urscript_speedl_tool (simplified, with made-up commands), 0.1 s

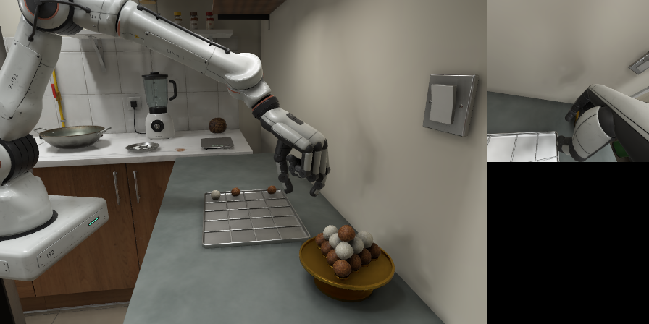R 133 270 685, 1 100 -1, 91 -1 -41, 22, tips 21 36 176, 21 97 178, 9 61 105, -14 57 94, -30 55 85. Base. Camera 397, 0 29 96, 100 2 0

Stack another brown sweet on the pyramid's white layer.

speedl(in_tool([0.181, -0.132, 0.047, 0.00, 0.00, 0.00]), a=5)
rq_move(215)
set_thumb([0.000, 0.000, 0.000])
set_index([0.000, 0.000, 0.000])
set_middle([0.000, 0.000, 0.000])
set_ring([0.000, 0.000, 0.000])
set_little([0.000, 0.000, 0.000])
set_base([0.000, 0.000, 0.00])
